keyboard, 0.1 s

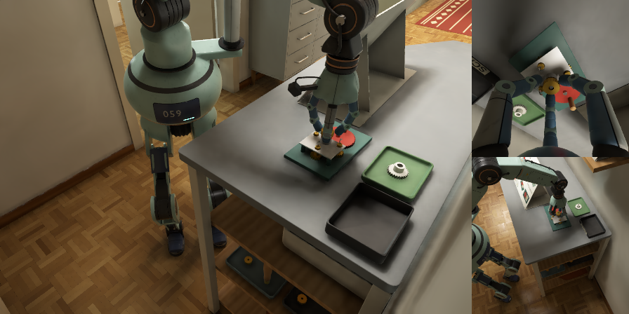R 199 438 597, 1 100 0, 33 0 95, 32, tips 0 -23 147, 20 12 147, -22 13 147. Base. Camera 510, -1 65 76, 100 1 0

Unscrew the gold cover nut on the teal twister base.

> e13 index 1 0 0
